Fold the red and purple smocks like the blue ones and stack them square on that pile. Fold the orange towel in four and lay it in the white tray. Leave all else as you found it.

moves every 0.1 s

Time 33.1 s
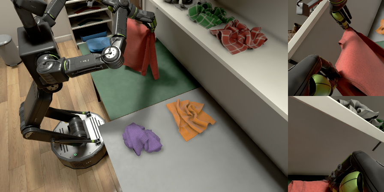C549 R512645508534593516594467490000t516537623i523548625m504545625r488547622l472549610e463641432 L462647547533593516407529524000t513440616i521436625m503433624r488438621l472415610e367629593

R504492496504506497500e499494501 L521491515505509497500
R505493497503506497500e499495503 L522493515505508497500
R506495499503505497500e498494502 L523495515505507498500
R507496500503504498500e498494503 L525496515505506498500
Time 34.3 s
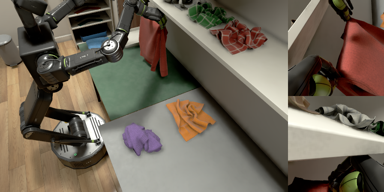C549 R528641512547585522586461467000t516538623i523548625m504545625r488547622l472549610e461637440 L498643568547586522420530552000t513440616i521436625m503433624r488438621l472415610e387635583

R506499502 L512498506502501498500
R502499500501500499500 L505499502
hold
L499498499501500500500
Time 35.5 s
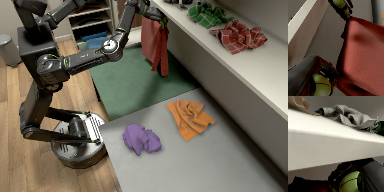C549 R529641512548585523586461466000t516538623i523548625m504545625r488547622l472549610e461637441 L501643569548585523421530553000t513440616i521436625m503433624r488438621l472415610e390635581

hold
hold
hold
hold
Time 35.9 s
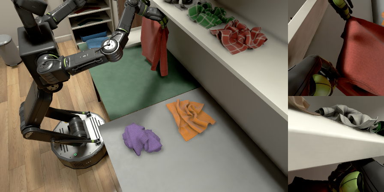C549 R529641512548585523586461466000t516538623i523548625m504545625r488547622l472549610e461637441 L501643569548585523421530553000t513440616i521436625m503433624r488438621l472415610e390635581

hold
hold
hold
hold
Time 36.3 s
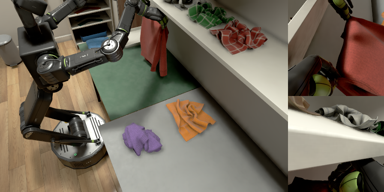C549 R529641512548585523586461466000t516538623i523548625m504545625r488547622l472549610e461637441 L501643569548585523421530553000t513440616i521436625m503433624r488438621l472415610e390635581

hold
hold
hold
hold
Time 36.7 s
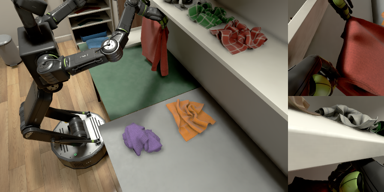C549 R529641512548585523586461466000t516538623i523548625m504545625r488547622l472549610e461637441 L501643569548585523421530553000t513440616i521436625m503433624r488438621l472415610e390635581

hold
hold
hold
hold
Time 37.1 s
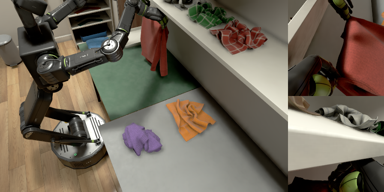C549 R529641512548585523586461466000t516538623i523548625m504545625r488547622l472549610e461637441 L501643569548585523421530553000t513440616i521436625m503433624r488438621l472415610e390635581

hold
hold
hold
hold
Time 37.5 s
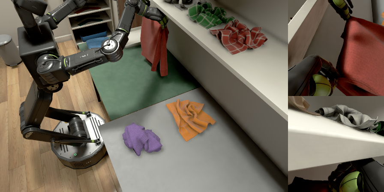C549 R529641512548585523586461466000t516538623i523548625m504545625r488547622l472549610e461637441 L501643569548585523421530553000t513440616i521436625m503433624r488438621l472415610e390635581

hold
hold
hold
hold
hold
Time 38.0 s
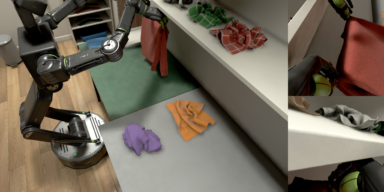C549 R529641512548585523586461466000t516538623i523548625m504545625r488547622l472549610e461637441 L501643569548585523421530553000t513440616i521436625m503433624r488438621l472415610e390635581

hold
hold
hold
hold
hold
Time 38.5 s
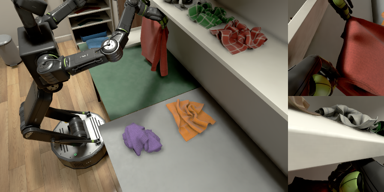C549 R529641512548585523586461466000t516538623i523548625m504545625r488547622l472549610e461637441 L501643569548585523421530553000t513440616i521436625m503433624r488438621l472415610e390635581

hold
hold
hold
hold
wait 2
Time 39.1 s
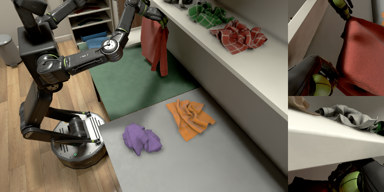C549 R529641512548585523586461466000t516538623i523548625m504545625r488547622l472549610e461637441 L501643569548585523421530553000t513440616i521436625m503433624r488438621l472415610e390635581

hold
hold
hold
hold
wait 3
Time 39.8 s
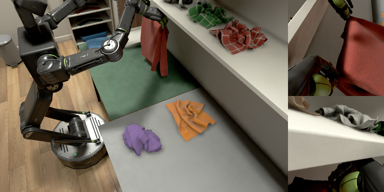C549 R529641512548585523586461466000t516538623i523548625m504545625r488547622l472549610e461637441 L501643569548585523421530553000t513440616i521436625m503433624r488438621l472415610e390635581

hold
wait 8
R499505499 L498505499
R499513499 L498513499
R498521498 L497522499
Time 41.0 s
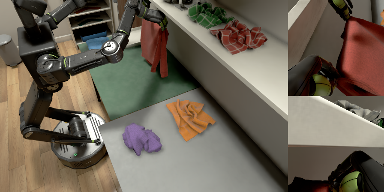C549 R529645512548585523585461466000t516538623i523548625m504545625r488547622l472549610e461639440 L500647569548585523421530553000t513440616i521436625m503433624r488438621l472415610e389637582

R497525497 L496526499
R496527497 L495527499
R495525497 L494525498e493511508
R491524496500501502500e502504494 L490524496499501501500e493508507
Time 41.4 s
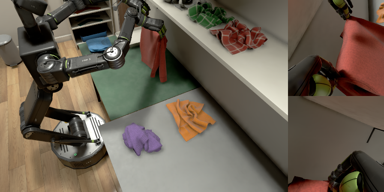C549 R528657512548585523586461466000t516538623i523548625m504545625r488547622l472549610e463645437 L499659569548585523421530554000t513440616i521436625m503433624r488438621l472415610e386642586

R487523493499502503500 L486523493499501503500
R483521491499502503500 L483522491499500504500
R481521491499502505500 L480520491498500504500
R480520490499502505500 L479520490498501504500
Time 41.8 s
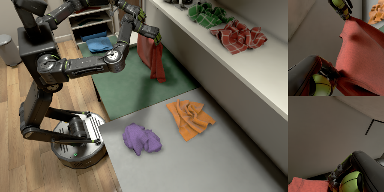C549 R520667508543588520587466464000t516538623i523548625m504545625r488547622l472549610e464647433 L491669565543588520420527553000t513440616i521436625m503433624r488438621l472415610e381645590

R479520490499501505500e501502490 L479520490498501505500
R480521490499502505500e500498492 L480520490499501505500
R481520490499502504500 L481520490499501504500
R482520491499502504500 L481520491498501504500
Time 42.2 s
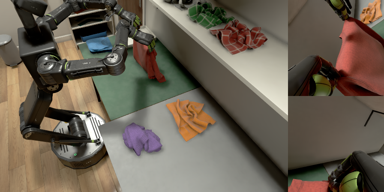C549 R512677504539590518588470462000t516538623i523548625m504545625r488547622l472549610e464648428 L482679561538591518419523554000t513440616i521436625m503433624r488438621l472415610e376649594

R482520491499502504500e500498496 L481520491498501504500
R481522491499502504500e500497497 L481521491499501504500
R482520491499503504500 L481520491499501503500
R482521491499503505500e500500499 L481520490498501504500
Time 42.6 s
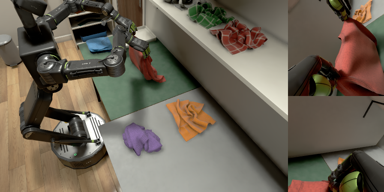C549 R504687500534593516588475459000t516538623i523548625m504545625r488547622l472549610e464648426 L474689557533593516419520555000t513440616i521436625m503433624r488438621l472415610e372652596

R482521491499502505500e500499498 L481521491499501504500
R481520490499503504500 L481520491499502504500
R481521490499503504500e500502501 L481520491498502504500
R481521491499503504500e500500500 L481520491498501504500
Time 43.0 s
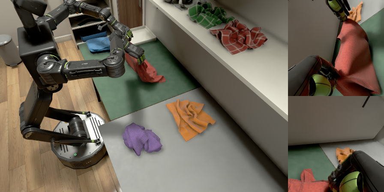C549 R496697496528595513587480455000t516538623i523548625m504545625r488547622l472549610e464648425 L466698554528595513419516556000t513440616i521436625m503433624r488438621l472415610e368655598

R481520491499503504500e500500502 L481520491499501504500
R481520491499503504500e500498502 L481519490499502504500
R481520491499503504500e500499502 L481520491499502504500m501510497
R481519491499503504500e500501503 L480520491499501504500
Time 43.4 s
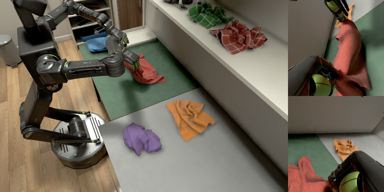C549 R487706493523597511586484451000t516538623i523548625m504545625r488547622l472549610e464648426 L458708550522597511419512558000t513440615i521436625m503433624r488438621l472415610e364658599

R480519490499503505500e500499502 L480519490499501504500
R480519490499503504500e500500503 L480519490499502503500
R480519490499503504500e500501504 L480518490498502503500
R480519490499503504500e499499507 L480518490498501504500
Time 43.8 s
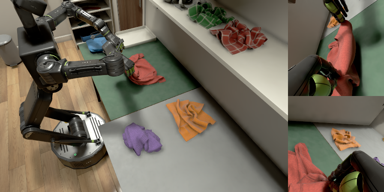C549 R478715488518598508584489448000t516538623i523548625m504545625r488547622l472549610e464648427 L449716546518598508420510559000t513440616i521436625m503433624r488438621l472415610e361661600

R481517490499503504500e500502504 L480518490499501504500
R480517490499503504500e501509502 L479518490499502504500
R479518490499503504500e500505507 L479516490499502503500
R479518490499503504500e499499510 L479516490499501503500
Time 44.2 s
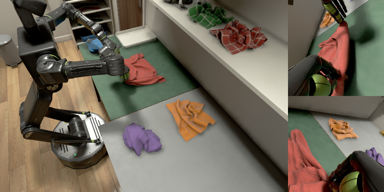C549 R469724484513599506582493444000t516538623i523548625m504545625r488547622l472549610e464650429 L440724542513599506421506561000t513440616i521436625m503433624r488438621l472415610e358664601

R479516489499503503500 L478516490499502504500
R478516489499503503500 L478516489499502504500
R479515489499503503500 L479515489499501503500
R479514489498503504500 L478514489499501503500
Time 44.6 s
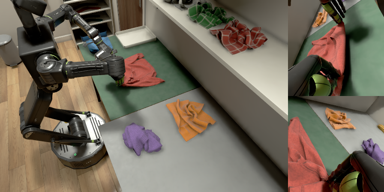C549 R460731480508600504580496440000t516538623i523548625m504545625r488547622l472549610e464653431 L430732537508600504422503562000t513440615i521436625m503433624r488438621l472415610e355667601

R478514489498504504500 L477514489498502503500
R477514489499504503500e499503510 L477513489498502503500
R476513488499503503500e499501510 L477512489499502503500
R476512488499503503500e500506508 L476512488499503503500
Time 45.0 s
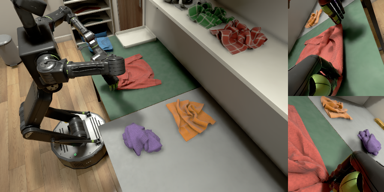C549 R450737475504600502577498436000t516538623i523548625m504545625r488547622l472549610e464656434 L420738533503600502424501565000t513440616i521437625m503433624r488438621l472415610e351671602

R476512488499504503500 L475512488499503503500
R478510489499503502500 L478509488499502502500
R481508490499502502500 L481508490499502502500e496503500
R485506492499502502500 L485506493e497501500
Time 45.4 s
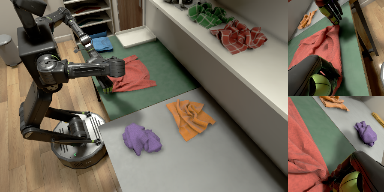C549 R441742471501600500574500433000t516538623i523548625m504545625r488547622l472549610e464661437 L411743529500600501426500567000t513440615i521437625m503433624r488438621l472415610e348673602

R490504495 L490503494499501501500
R494502497500501501500 L495501496500501501500
hold
R500499499500500500500 L499499499
hold
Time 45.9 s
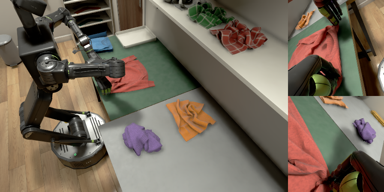C549 R439743470500600500573500432000t516538623i523548625m504545625r488547622l472549610e464663437 L409743528499600500427499568000t513440615i521437625m503433624r488438621l472415610e348674602

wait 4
Rt502520492r500501500 Lt507483488
Rt501510496i497496498m500504500r499508501l498507501 Lt505496497i500513495m501504498r500496500l500501500
Rt500491501i499514502m499519502r499520502l497518502 Lt502524507i500497499m501495500r500488501l500502500
Rt499477502i500529502m500530503r499531501l500530500 Lt502541509i500486500m501489501r500489500
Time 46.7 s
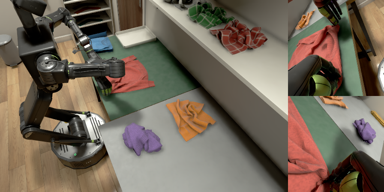C549 R439743470500600500573500432005t515536623i522555626m504556626r487560623l470561611e464663437 L409743528499600500427499568002t514450619i521435624m504431624r488431622l472417610e348674602

Rt500474502i499527500m500528500r500521499 Lt502547508i499483500m500488501r500488500l500501499
Rt500483501i499519499r501509498 Li500487501m500492501r500491500l500501499
Rr501505499l502505499 Lt500511500i500495500m500497500r500494500
Rt500499500l501502499
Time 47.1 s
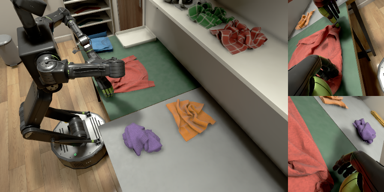C549 R439743470500600500573500432050t515514625i521579626m504579625r487577622l472581610e464663437 L409743528499600500427499568052t515487624i521420625m504421625r488420622l472418609e348674602

Li500501500
hold
R499498499 L500498499
R499492499 L500491499
R500483499e501481501 L500482500500499500500
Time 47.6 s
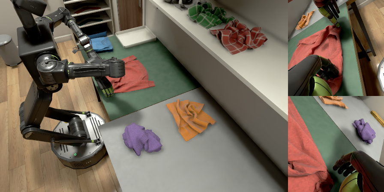C549 R439741470500600500573500432050t515514625i521580626m504579625r487579622l473582609e464662437 L409742528499600500427499568050t515486624i521421625m504421625r488420622l472418609e347673602

R501475498500498500500 L500473501500498500500
R501469498500497500500e500467497 L500467501500498500500
R502471497500497500500e498465497 L500470501500497500500
R503475497500497500500e496467497 L501474502500497500500
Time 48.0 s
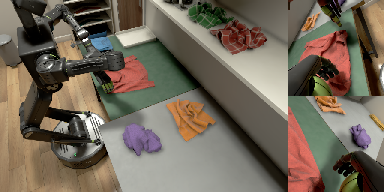C549 R440730469500600500576500434050t515514625i521580626m504579625r487579622l473582609e463648436 L410730529500600500424500565050t515486624i521421625m504421625r488420622l472418609e345667603

R504479497500496500500e497474493 L502478503500496500500
R505480497500496500500 L503479504500496500500
R506480498500495500500 L503480504500496500500
R506481498500494500500 L504480505500495500500
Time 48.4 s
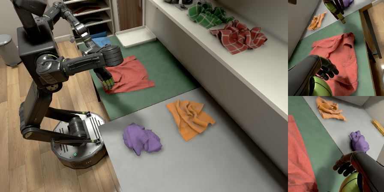C549 R442721469500600500580500440050t515514625i521580626m504579625r487579622l473582609e462639432 L411720531500600500421500561050t515486624i521421625m504421625r488420622l472418609e343663603

R507481498500493500500 L505480506500494500500
R508481498500493500500 L505481506501494500500
R509482498500492500500 L506482506501494500500
R510483498500491500500 L507482507500493500500
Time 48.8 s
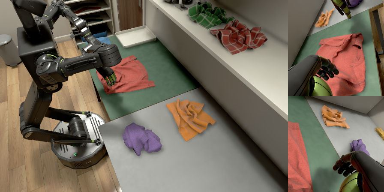C549 R446713468500600500586500449050t515514625i521580626m504579625r487579622l473582609e461633425 L413712534500600500415500553050t515486624i521421625m504421625r488420622l472418609e343660604

R512483498500490500500 L507483508500492500500
R512484498500490499500 L508484509500492500500
R512484498500490499500 L509484509500492500500
R513485498500489500500 L509485510501492500500
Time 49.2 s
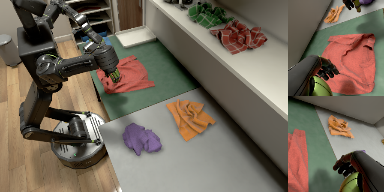C549 R451706468500600500593500463050t515514625i521580626m504579625r487579622l473582609e459628415 L417705538500600500409500542050t515486624i521421625m504421625r488420622l472418609e342657604

R515486498501488500500 L509486510501491500500
R516487498501487500500 L511487511500490500500e502491500
R517488499500487500500 L512488512500490500500
R517488499500486499500 L512488512501490500500
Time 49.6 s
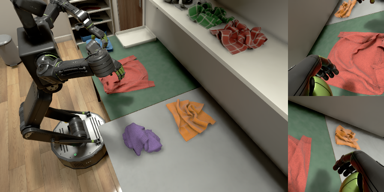C549 R458700467500600500598500482050t515514625i521580626m504579625r487579622l473582609e455628403 L422700543500600500404500529050t515486624i521421625m504421625r488420622l472418609e344654604

R518489499500485499500 L512489513501489500500
R519490499500485500500 L512491514500488500500
R520492499500485500500 L513492514500488500500
R520493499501484500500 L514492515501488500500
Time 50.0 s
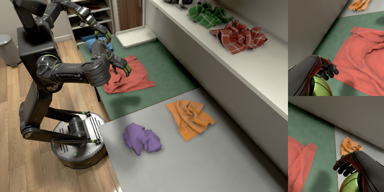C549 R467696467500600500600500505050t515514625i521580626m504579625r487579622l473582609e452630392 L428696550499600500401499511050t515486624i521421625m504421625r488420622l472418609e346652603

R521494499501483500500 L515494516501487500500
R522495499500482500500 L515495516501487499500
R520496499500483499500 L513496514500488499500
R517497499500486499500 L512497513500489500500
